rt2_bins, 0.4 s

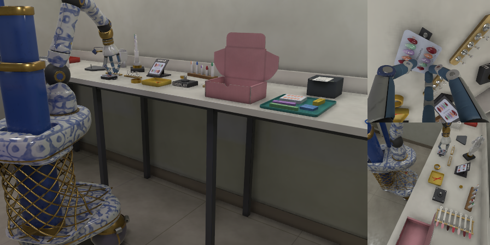R 501 -68 844, 18 -8 -98, 90 -39 20, 19, tips 0 -36 148, 7 4 147, -7 4 147. Base. Camera -1297 -922 1153, 92 24 -30, 24 -97 -1

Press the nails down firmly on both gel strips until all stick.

0 135 133 132 142 161 129 222 128 129 128 128 128 128 128 128 128 128 128 128
